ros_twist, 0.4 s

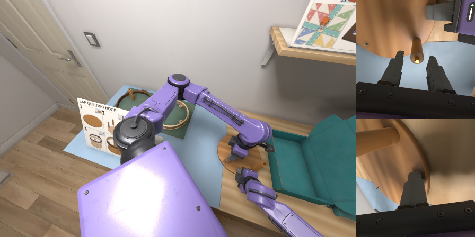R 434 17 877, 44 38 -81, -61 -54 -58, 0. L 417 98 977, 1 -1 -100, -88 -47 -1, 43. Base. Head 58 54. Camera 88 63 1533, 31 51 -80, 85 -52 0

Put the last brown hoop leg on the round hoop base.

right_twist: {linear: {x: 0.000, y: 0.000, z: 0.000}, angular: {x: 0.00, y: 0.00, z: 0.00}}
right_gripper: {position: 0.000}
left_twist: {linear: {x: 0.016, y: 0.207, z: 0.055}, angular: {x: -0.08, y: -0.38, z: 0.63}}
left_gripper: {position: 0.052}
cmd_vel: {linear: {x: 0.000, y: 0.000}, angular: {z: 0.000}}
head: {pan: 0.00, tilt: 0.00}
